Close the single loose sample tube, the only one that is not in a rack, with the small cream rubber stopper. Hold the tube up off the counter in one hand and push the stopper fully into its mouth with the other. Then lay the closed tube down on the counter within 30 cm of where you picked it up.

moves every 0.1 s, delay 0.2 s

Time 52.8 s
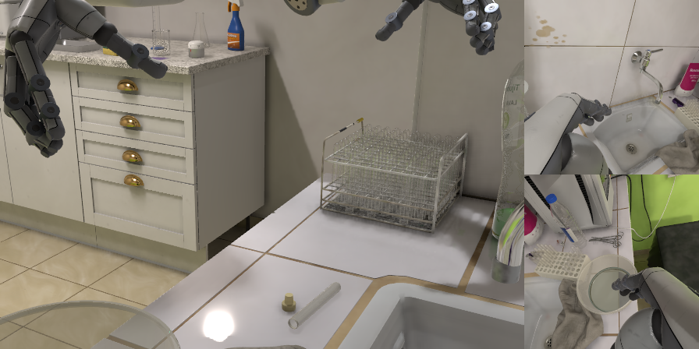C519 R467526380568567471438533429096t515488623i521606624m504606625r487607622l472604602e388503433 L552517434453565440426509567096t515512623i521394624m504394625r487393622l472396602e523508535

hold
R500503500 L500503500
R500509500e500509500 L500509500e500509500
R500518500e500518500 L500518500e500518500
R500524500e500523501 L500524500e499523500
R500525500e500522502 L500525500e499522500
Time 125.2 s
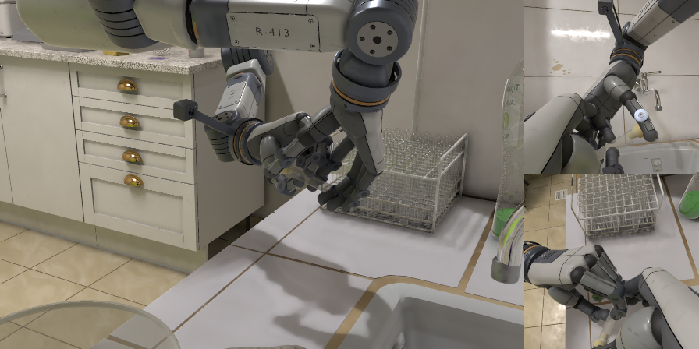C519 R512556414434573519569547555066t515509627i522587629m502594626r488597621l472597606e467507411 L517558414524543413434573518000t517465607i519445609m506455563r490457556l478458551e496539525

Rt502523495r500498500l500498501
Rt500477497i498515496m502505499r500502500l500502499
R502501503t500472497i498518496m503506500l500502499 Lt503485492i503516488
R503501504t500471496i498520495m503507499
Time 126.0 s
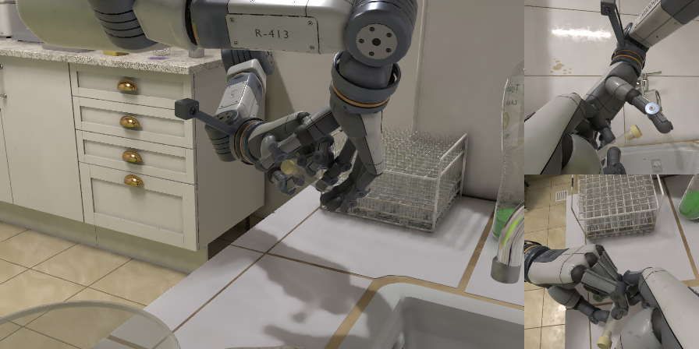C519 R513557414435573520569547556093t515492623i523602624m502597625r487597621l472595607e467507411 L517558414524543413433572517000t519465607i519445608m507455563r490456556l478458551e496539525

R500500499t500498500i495502500m506505500r500504500l500505498 Lt501491496i502510493m500500498r500500499l500500499
R499499499i495501501 Lt501493497i502508495m500500499
R498499499i494499501
Ri494497501m506502500 Li501509494l500500501
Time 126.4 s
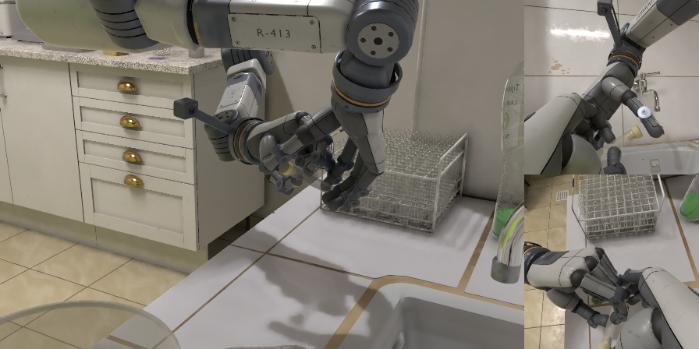C519 R513557414435573519569547556094t515495624i523607623m503601625r487599621l472598606e468507412 L517558414523543413433572518000t519465607i520445608m507455562r490457555l478458550e496539524

Ri494495501 Lr499500501
Ri493494502m507501500 Lt501491496i500510493m500500501
Ri493493502m507500500 Lt501489495i500511492l501500500
Rt500490497i492506497m508515496r500513496l500511493 Lt501486493i500513490
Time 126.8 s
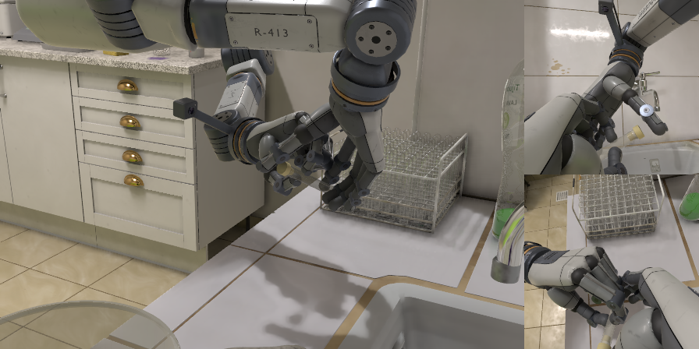C519 R512556414435573519569546556095t515493624i523606624m503602625r487601621l472600605e467507411 L517558414523543413433572518001t520466607i522445609m507455562r490457555l478458551e496539524

R500501500t500483493i491515491m509522491r500515495l499517488 Lt501485493i502514490
R501502501t499483492i491517489m509523489r500514494
R503502503t498490494i490513489m510518489r500509495l500506495 Lt502485492
R505503504t500496497i489510491m510512492l500502498 Lt503484491i504515489
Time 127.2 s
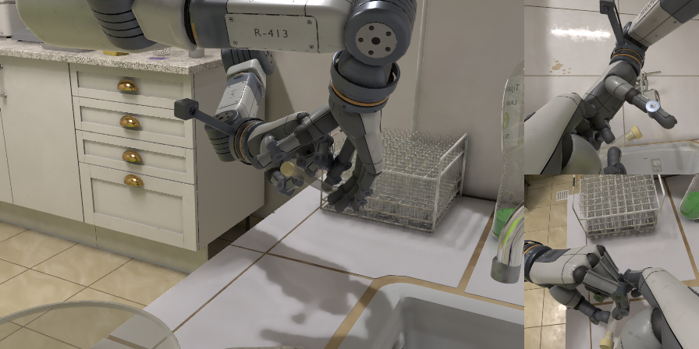C519 R512557414434573519568547556096t515481620i523614620m503616620r487613617l472613596e467507411 L518558414524543413433572517000t519465607i519445608m507455563r489457556l478458551e496539524

R504503503i496503496m503501498 Lt501486492i503514490
R503503503i501497503m499492504 Lt500491495i502510493
R502503503i502495504m497490505l500501499 Lt500493497i502508495
R502502503i503496503m497492504
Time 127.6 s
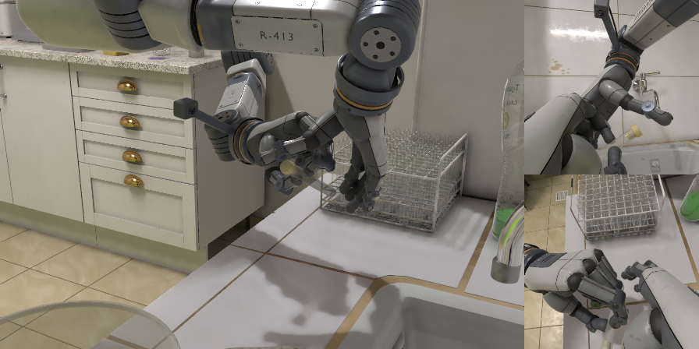C519 R514558415435573519569547556096t515474616i518624611m508629612r487620613l472616594e468507412 L517558414524543413433572518000t520465607i519445608m507455563r489457556l478458551e496539524

Rm498496502
Ri501499501 Li500508494
hold
hold
